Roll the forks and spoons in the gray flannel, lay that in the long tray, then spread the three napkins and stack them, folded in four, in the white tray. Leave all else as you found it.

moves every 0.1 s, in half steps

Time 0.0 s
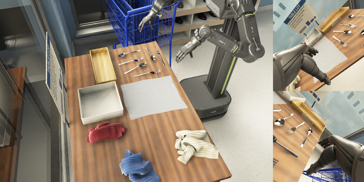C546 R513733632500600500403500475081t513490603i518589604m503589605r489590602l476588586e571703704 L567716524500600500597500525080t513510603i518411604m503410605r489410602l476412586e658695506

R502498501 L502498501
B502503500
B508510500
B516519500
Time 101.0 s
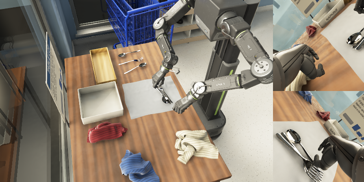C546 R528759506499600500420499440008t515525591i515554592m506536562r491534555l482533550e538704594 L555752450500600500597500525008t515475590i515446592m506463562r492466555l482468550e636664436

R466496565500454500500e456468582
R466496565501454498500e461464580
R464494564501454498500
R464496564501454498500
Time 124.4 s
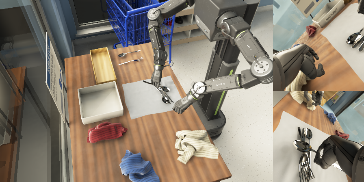C546 R528760506500600501470500405000t514532589i516545591m505538554r491535548l482535544e528689598 L555752450500600500597500525008t515475590i515446592m506463562r492466555l482468550e636664436

R511498485498544499500
R511500487499544502500
R511498485499544502500
R511500485499546502500
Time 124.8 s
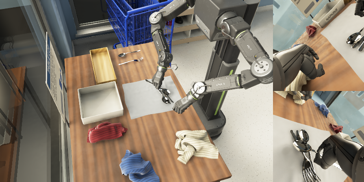C546 R530760503500600500447500415000t514532589i516544591m505538554r491535548l482535544e531695595 L555752450500600500597500525008t515475590i515446592m506463562r492466555l482468550e636664436

R511498485500546500500
R511500485500546500500
R511498485500544500500
R511500485499544502500e541534465
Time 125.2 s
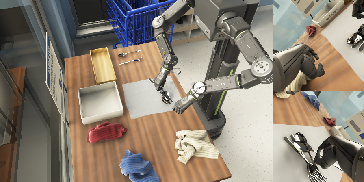C546 R531760500500600500426500432000t514532589i516544591m505538554r491535548l482535544e536699589 L555752450500600500597500525008t515475590i515446592m506463562r492466555l482468550e636664436

R513500487499544502500
R513502487499542502500
R510502489499540502500
R508506490500534500500
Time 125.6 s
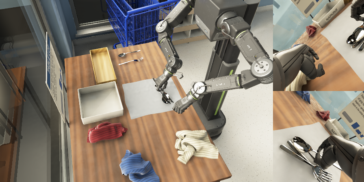C546 R533760497500600500412500452000t514532589i516544591m505538554r491535548l482535544e542704584 L555752450500600500597500525008t515475590i515446592m506463562r492466555l482468550e636664436

R509508492500528500500
R506512494500520500500
R505516497499514502500
R504518499
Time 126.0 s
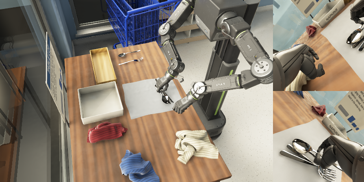C546 R534762496500600500406500465000t514532589i516545591m505538554r491535548l482535544e547705579 L555752450500600500597500525008t515475590i515446592m506463562r492466555l482468550e636664436

R502520501
R502518501
R501514503500500500500
R501510503
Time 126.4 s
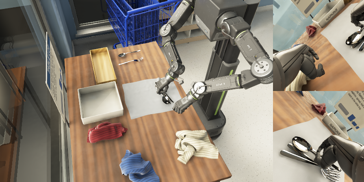C546 R534765495500600500406500466000t514532589i516545591m505538554r491535548l482535544e548706578 L555752450500600500597500525008t515475590i515446592m506463562r492466555l482468550e636664436

R501506503
hold
R501502503
hold
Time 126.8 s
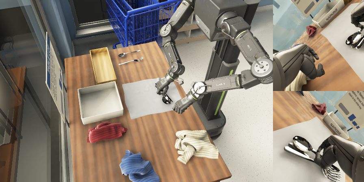C546 R534766495500600500406500466000t514532589i516544591m505538554r491535548l482535544e549707578 L555752450500600500597500525008t515475590i515446592m506463562r492466555l482468550e636664436

hold
hold
Rt501503499
Rt500501500i500499500
Rt500499500i500501500
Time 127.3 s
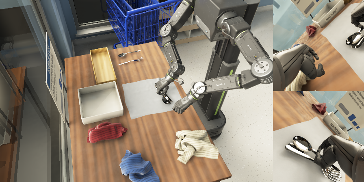C546 R534766495500600500406500466000t514532589i516544591m505538554r491535548l482535544e549707578 L555752450500600500597500525008t515475590i515446592m506463562r492466555l482468550e636664436

hold
Rt500498500i500502500
Rt500497500i500503500
Rt500494502i499507500m500500501r500500501l500500501
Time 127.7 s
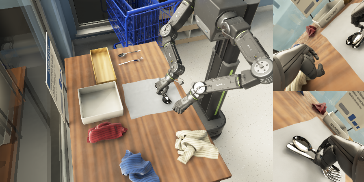C546 R534767495500600500406500466000t514530589i516547591m505538554r491535548l482535544e549707578 L555752450500600500597500525008t515475590i515446592m506463562r492466555l482468550e636664436

Rt500493501i499507500m500499504r500498502
Rt500496501m500499506r501498503l501498503
Rt500499500m500499506r501498503l501498503
Rm500500504r500500505l500499502
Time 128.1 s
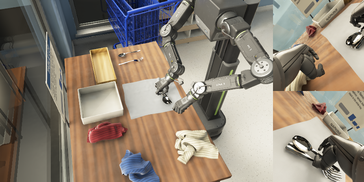C546 R534767496500600500406500466008t514524590i515554591m505536559r492533551l482533547e549707578 L555752450500600500597500525008t515475590i515446592m506463562r492466555l482468550e636664436

Rr500501503l500500501
Rm500500502r500501503l500500501
Rm500500501l500500501
Rl500500501
Rl500500502
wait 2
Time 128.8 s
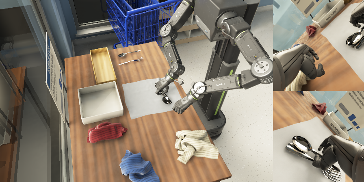C546 R534767495500600500406500466008t514525590i515554591m505536562r492534556l482533550e549707578 L555752450500600500597500525008t515475590i515446592m506463562r492466555l482468550e636664436

R501496503
R501490503
R501482503
R501474503
R498468506500502500500e485484499
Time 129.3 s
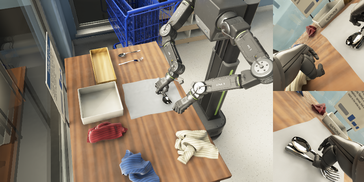C546 R534764495500600500406500466008t514525590i515554591m505536562r492534556l482533550e548706579 L555752450500600500597500525008t515475590i515446592m506463562r492466555l482468550e636664436

R494466511500504500500e469466498
R487468521500508500500e450442498
R474474535500514500500e441430501
R459484554501522498500e440428510
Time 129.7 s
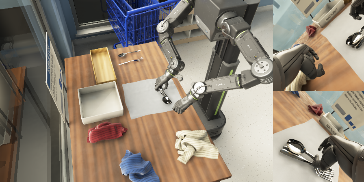C546 R532759498499600499405499470008t514525590i515554591m505536562r492534556l482533550e541699579 L555752450500600500597500525008t515475590i515446592m506463562r492466555l482468550e636664436

R449490565501528498500e446432518
R444492574501530498500e451440526
R441492575500532500500e458444526
R439494577503532499500e463452530
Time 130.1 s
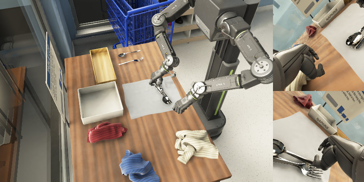C546 R523758509499600499401499486008t514525590i515554591m505536562r492534556l482533550e532689583 L555752450500600500597500525008t515475590i515446592m506463562r492466555l482468550e636664436

R439496577503534499500e468458532
R439496577503532499500e472464535
R441496577500532500500e475470538
R441494577500532500500e477472539
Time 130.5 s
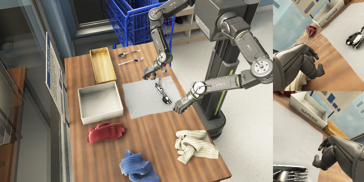C546 R513758521500600500400500504008t514525590i515554591m505536562r492534556l482533550e527682590 L555752450500600500597500525008t515475590i515446592m506463562r492466555l482468550e636664436

R441494577500534500500e479468533
R445496577500534500500e480460527
R447496577500536500500e482452517
R455498580502540501500e485452512
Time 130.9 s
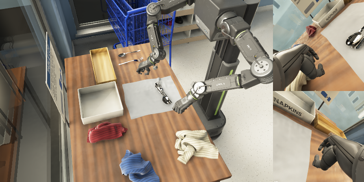C546 R503757534500600499403500524008t514525590i515554591m505536562r492534556l482533550e524676595 L555752450500600500597500525008t515475590i515446592m506463562r492466555l482468550e636664436

R461498580502544501500e489464515
R467500582502546501500e491480527
R470500583500548500500e492492531
R472502584500548500500e492492529
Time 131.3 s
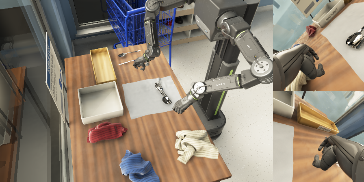C546 R497757547500600500412500548008t514525590i515554591m505536562r492534556l482533550e522671599 L555752450500600500597500525008t515475590i515446592m506463562r492466555l482468550e636664436

R473502582500550500500e494488525
R475502582500550500500e494486525
R475502582501550498500e494486523
R475500582501548498500e494488523
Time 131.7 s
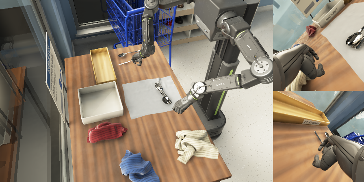C546 R493758561500600499429500571008t514525590i515554591m505536562r492534556l482533550e520669604 L555752450500600500597500525008t515475590i515446592m506463562r492466555l482468550e636664436

R472500584502548501500e496490526
R475502582502548501500e496496524
R475504582502548501500e498494525
R478506573500544500500e498496518
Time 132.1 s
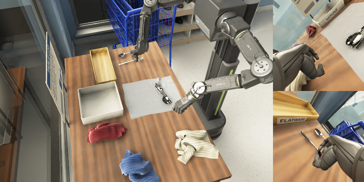C546 R488758574500600500452500587008t514525590i515554591m505536562r492534556l482533550e520667609 L555752450500600500597500525008t515475590i515446592m506463562r492466555l482468550e636664436

R481510563500538500500e499494508
R487516546500528500500
R490520530500518500500
R497526516
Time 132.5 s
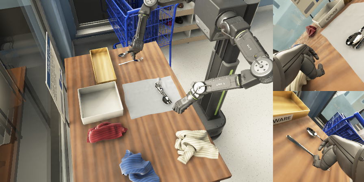C546 R485761583500600500469500595008t514525590i515554591m505536562r492534556l482533550e520667610 L555752450500600500597500525008t515475590i515446592m506463562r492466555l482468550e636664436

R499524508
R501520503
R501514503
hold
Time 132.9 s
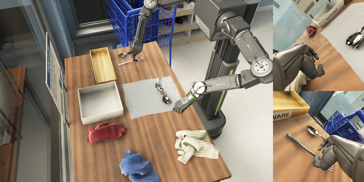C546 R485765584500600500470500595008t514525590i515554591m505536562r492534556l482533550e520670609 L555752450500600500597500525008t515475590i515446592m506463562r492466555l482468550e636664436

hold
hold
hold
R501502503
R501504503
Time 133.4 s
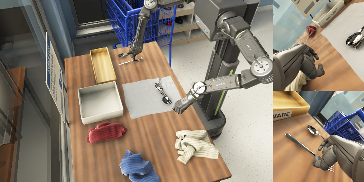C546 R485765584500600500470500595008t514525590i515554591m505536562r492534556l482533550e520671609 L555752450500600500597500525008t515475590i515446592m506463562r492466555l482468550e636664436

R502506501
R502508501
R501512503
R501514503
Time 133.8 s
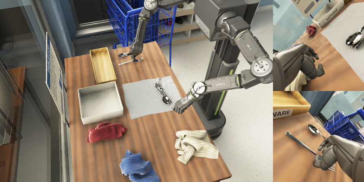C546 R485767584500600500470500595008t514525590i515554591m505536562r492534556l482533550e521672609 L555752450500600500597500525008t515475590i515446592m506463562r492466555l482468550e636664436

R501514503
R502514501
R501512503
R501512503
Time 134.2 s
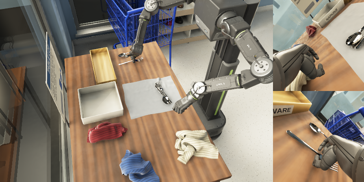C546 R485769584500600500470500595008t514525590i515554591m505536562r492534556l482533550e521674608 L555752450500600500597500525008t515475590i515446592m506463562r492466555l482468550e636664436

R501508503
R502506501
hold
R501502503
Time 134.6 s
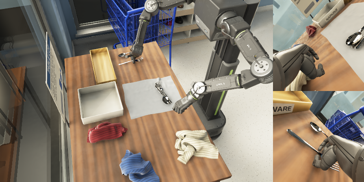C546 R485771583500600500470500595008t514525590i515554591m505536562r492534556l482533550e521675608 L555752450500600500597500525008t515475590i515446592m506463562r492466555l482468550e636664436

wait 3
Rt500502500i500498500
Rt500505500i500496500
Ri500496500
Ri500496500
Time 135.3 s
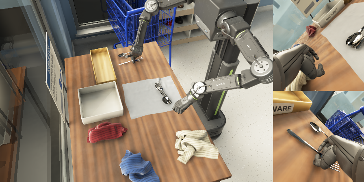C546 R485771584500600500470500595003t514528590i515551591m505536562r492534556l482533550e521676608 L555752450500600500597500525008t515475590i515446592m506463562r492466555l482468550e636664436

Ri500496500
Rt500502500i500495500
Rt500503500i500495500
Rt500503500i500499500
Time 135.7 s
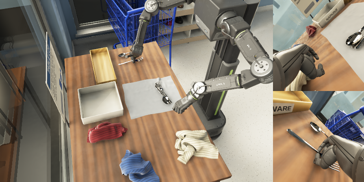C546 R485771584500600500470500595000t514530591i515547592m505536562r492534556l482533550e521676608 L555752450500600500597500525008t515475590i515446592m506463562r492466555l482468550e636664436

Rt501501499i501498499
Rt501503497i501496497m500500498r500500497l500500498
Rm500500497l501500498
Rt500504498i500495498
Rm500500497r499500498l501500498
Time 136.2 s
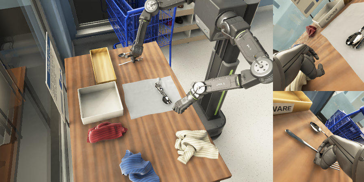C546 R485771584500600500470500595000t515531590i516546591m505536560r492534553l482533548e521676608 L555752450500600500597500525008t515475590i515446592m506463562r492466555l482468550e636664436

Ri501496499r499500498
Rm500500497r500500498l500500498
hold
Rm500500497r500500498l500500498
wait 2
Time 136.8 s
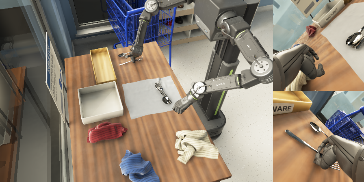C546 R485771584500600500470500595000t514531590i516545592m505537555r492534550l482533545e521676608 L555752450500600500597500525008t515475590i515446592m506463562r492466555l482468550e636664436

R502496501
R502492501
R501486503
R501482503
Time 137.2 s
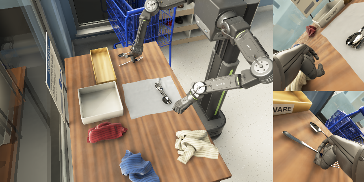C546 R485770583500600500470500595000t514531590i516545592m505537554r492534549l482533545e521675608 L555752450500600500597500525008t515475590i515446592m506463562r492466555l482468550e636664436

R501478503
R501476503
R501476503
R503478503e496480501
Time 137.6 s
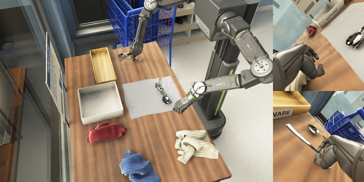C546 R485766583500600500470500595000t514531590i516545592m505537554r492534549l482533545e521672609 L555752450500600500597500525008t515475590i515446592m506463562r492466555l482468550e636664436

R501480503
R501486503
hold
R501496503
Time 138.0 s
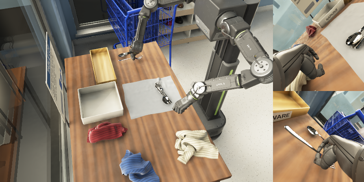C546 R485764583500600500470500595000t514531590i516545592m505537554r492534549l482533545e520670609 L555752450500600500597500525008t515475590i515446592m506463562r492466555l482468550e636664436

hold
hold
R502496501
R503494499t502504499i501496497m500501500r500501499l500501499
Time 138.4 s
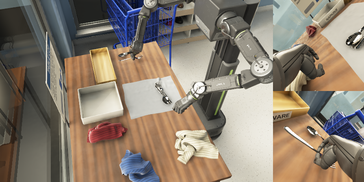C546 R485764583500600500470500595000t514531590i516545592m505537554r492534549l482533545e520670610 L555752450500600500597500525008t515475590i515446592m506463562r492466555l482468550e636664436

R504490493
R506488489500498500500
R508488482500494500500
R513486475500488500500
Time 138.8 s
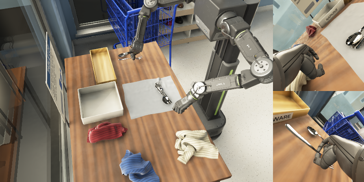C546 R486762582500600500469500595000t515531590i517545591m505537554r492535548l482534544e520669609 L555752450500600500597500525008t515475590i515446592m506463562r492466555l482468550e636664436

R516486463500482500500
R519486456500476500500
R523490451500470500500
R526492447500466500500
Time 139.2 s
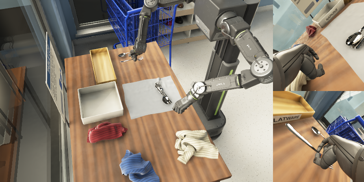C546 R488760575500600500457500590000t515531590i517545591m505537554r492535548l482534544e520667606 L555752450500600500597500525008t515475590i515446592m506463562r492466555l482468550e636664436

R527496444500462500500e504490470
R528496442500460500500e504490461
R528496442498460499500
R528496442498460499500
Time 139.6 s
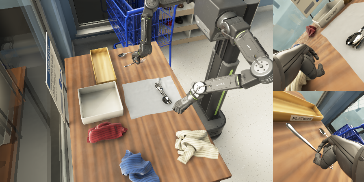C546 R492760565500600500438500579000t515531590i517545591m505537554r492535548l482534544e520665600 L555752450500600500597500525008t515475590i515446592m506463562r492466555l482468550e636664436

R530496442498460499500
R530496442500460500500
R530496442500458500500
R528496442500458500500e509494461
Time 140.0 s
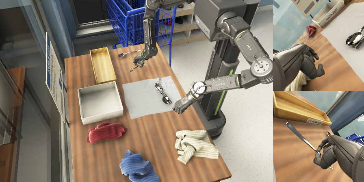C546 R497759555500600500422500562000t515531590i517545591m505537554r492535548l482534544e521665595 L555752450500600500597500525008t515475590i515446592m506463562r492466555l482468550e636664436

R528496442500458500500e509494467
R528496440498460499500e508500475
R532496441498460499500e506512481
R534498442498460499500e507514479
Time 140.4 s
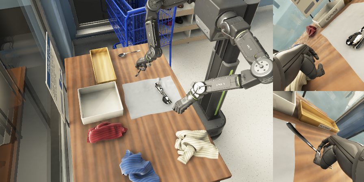C546 R501759544500600500409500542000t515531590i517545591m505537554r492535548l482534544e523664591 L555752450500600500597500525008t515475590i515446592m506463562r492466555l482468550e636664436

R538498443499462502500e509512480
R542496444499462502500e509514480
R549498442497464501500e508526488
R552500444498464499500e508538496
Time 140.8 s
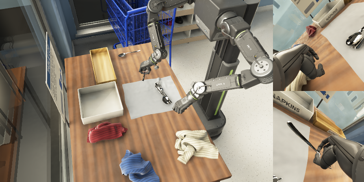C546 R508759534500600500402500521000t515531590i517545591m505537554r492535548l482534544e524667588 L555752450500600500597500525008t515475590i515446592m506463562r492466555l482468550e636664436

R554498444498466499500e509548499
R556498445500466500500e511550497
R558498446500466500500e513554498
R558498446498466499500e516556497
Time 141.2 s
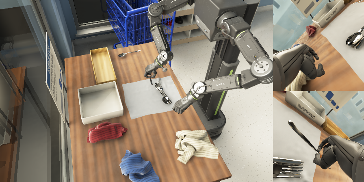C546 R517759524500600501400500501000t515531590i517545591m505537554r492535548l482534544e526675587 L555752450500600500597500525008t515475590i515446592m506463562r492466555l482468550e636664436

R558498446497466501500e519554494
R558500446497466501500e523556493
R557500447497466501500e525552487
R555502449498468499500e526548485
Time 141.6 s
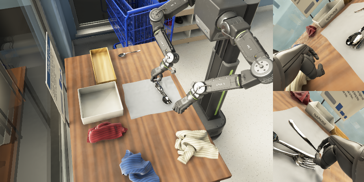C546 R526759515500600500402500481000t515531590i517545591m505537554r492535548l482534544e529684586 L555752450500600500597500525008t515475590i515446592m506463562r492466555l482468550e636664436

R549504455498472499500e524540485
R542506461500476500500e525542487
R533510469500482500500e525538489
R527514475499486502500e522532490
